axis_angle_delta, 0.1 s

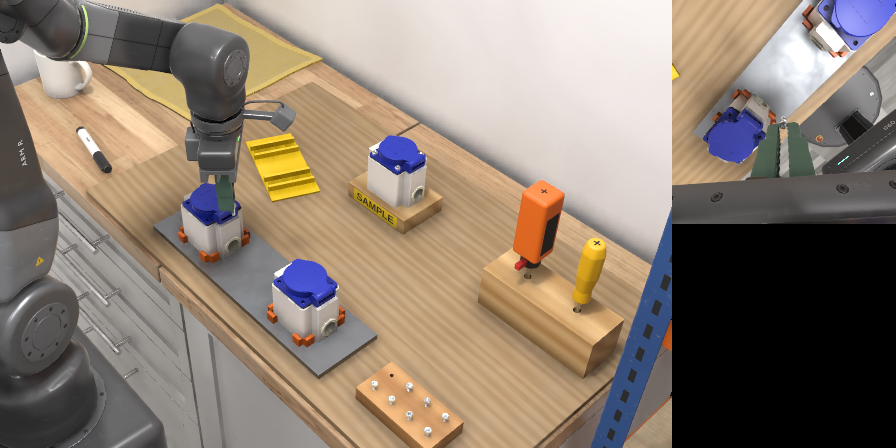R 393 32 166, 0 -1 -100, -66 -75 1, 8. Base. Camera -133 -793 991, 49 56 -67, 75 -66 1

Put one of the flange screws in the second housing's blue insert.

position: -0.5 5.5 0.1; rotation: 0.99 0.14 0.04 0.5; gripper: 0.5
base: 0.0 0.0 0.0
